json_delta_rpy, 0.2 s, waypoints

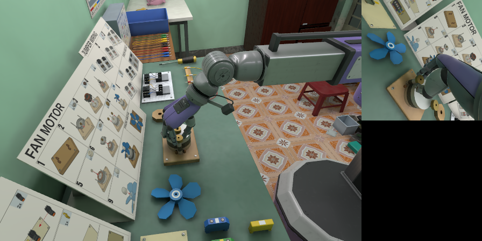R 813 77 87, 5 -16 -99, 95 32 -1, 17, tips 13 31 121, 24 64 123, 7 63 122, -8 30 75, -17 31 66. Base. Camera 816 528 538, -2 -76 -65, -99 9 -7

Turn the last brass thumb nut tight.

{"arm": {"position": {"x": 0.3, "y": 1.4, "z": 0.0}, "rotation": {"roll": -0.6, "pitch": 0.0, "yaw": -28.5}, "grip": 0.04, "thumb": {"thumb_x": 4.0, "thumb_y": 15.0, "thumb_z": -4.0}, "index": {"index_x": -2.0, "index_y": -10.0, "index_z": -2.0}, "middle": {"middle_x": -1.1, "middle_y": -6.7, "middle_z": -2.8}, "ring": {"ring_x": 0.0, "ring_y": -0.7, "ring_z": -3.1}, "little": {"little_x": 1.0, "little_y": 0.0, "little_z": -4.0}}, "base": {"forward": -0.5, "left": 0.0, "turn_left": 0.0}}
